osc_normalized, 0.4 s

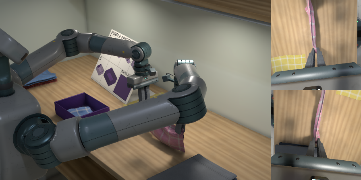R 641 -208 912, 1 9 -100, 100 0 1, 10. L 639 6 912, 0 -9 -100, -100 0 0, 9. Base. Camera -381 -1306 1754, 54 73 -41, 79 -61 -3

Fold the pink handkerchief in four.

[0.020, 0.013, 0.062, 0.000, 0.000, 0.000, 0.90, 0.023, 0.015, 0.061, 0.000, 0.000, 0.000, 0.93, 0.000, 0.000, 0.000]
